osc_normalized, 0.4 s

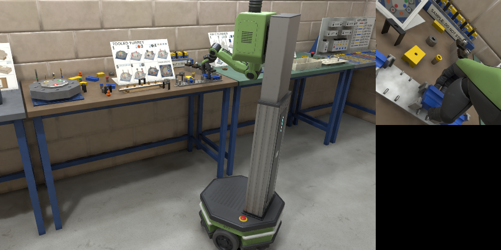R 462 -340 915, -7 -12 -99, 85 -53 0, 34, tips 15 22 124, 24 71 125, 6 71 125, -10 43 56. Base. Camera -471 1572 1472, 45 -79 -41, -87 -50 3

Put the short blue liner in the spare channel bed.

[-0.005, 0.001, -0.049, 0.010, 0.012, 0.002, 0.60, 0.000, 0.000, 0.000, 0.000, 0.000, 0.000, 0.000, 0.000, 0.000, 0.000, 0.000, 0.000, 0.000, 0.000, 0.000]
